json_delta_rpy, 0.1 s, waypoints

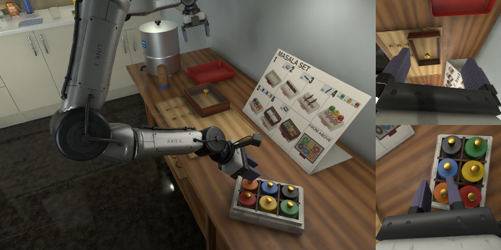R 299 -356 105, 73 -14 -67, -19 -98 0, 30. L 277 355 269, 12 -12 -99, 99 3 12, 94. Base. Camera 61 -848 689, 9 79 -61, 98 -16 -6

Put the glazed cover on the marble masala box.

{"right": {"position": {"x": -2.0, "y": 91.0, "z": 30.2}, "rotation": {"roll": 0.3, "pitch": -0.7, "yaw": 15.7}, "grip": 0.49}, "left": {"position": {"x": 0.0, "y": 0.5, "z": 0.1}}, "base": {"forward": 0.1, "left": 0.0, "turn_left": 0.0}}
